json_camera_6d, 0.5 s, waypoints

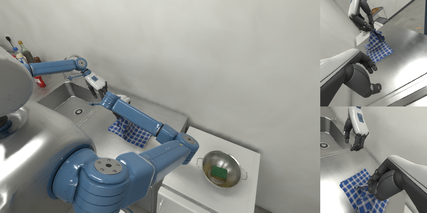R -270 45 1180, -4 67 74, 10 -73 67, 0, tips 20 48 175, 32 66 177, 10 66 176, -14 60 79, -31 60 72. L -463 -66 1367, -3 70 71, -89 -34 30, 50, tips 21 -31 177, 34 -102 178, 9 -102 178, -14 -57 94, -30 -55 85. Camera 1149, 3 -69 -72
{"right": {"position": [-0.270, 0.045, 1.180], "rotation": [-0.994, -0.102, 0.042, 0.104, -0.731, 0.675], "gripper": 0.000, "thumb": [0.020, 0.048, 0.175], "index": [0.032, 0.066, 0.177], "middle": [0.010, 0.066, 0.176], "ring": [-0.014, 0.060, 0.079], "little": [-0.031, 0.060, 0.072]}, "left": {"position": [-0.463, -0.066, 1.367], "rotation": [-0.447, 0.627, -0.638, -0.894, -0.336, 0.297], "gripper": 0.050, "thumb": [0.021, -0.031, 0.177], "index": [0.034, -0.102, 0.178], "middle": [0.009, -0.102, 0.178], "ring": [-0.014, -0.057, 0.094], "little": [-0.030, -0.055, 0.085]}}

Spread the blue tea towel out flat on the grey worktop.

{"right": {"position": [-0.184, 0.036, 1.102], "rotation": [-0.999, -0.013, -0.042, -0.019, -0.731, 0.682], "gripper": 0.000, "thumb": [0.025, 0.079, 0.163], "index": [0.029, 0.053, 0.171], "middle": [0.007, 0.055, 0.170], "ring": [-0.015, 0.060, 0.080], "little": [-0.030, 0.059, 0.073]}, "left": {"position": [-0.456, -0.065, 1.367], "rotation": [-0.447, 0.627, -0.638, -0.894, -0.335, 0.297], "gripper": 0.050, "thumb": [0.021, -0.032, 0.177], "index": [0.034, -0.102, 0.178], "middle": [0.009, -0.102, 0.178], "ring": [-0.014, -0.057, 0.094], "little": [-0.030, -0.055, 0.085]}}
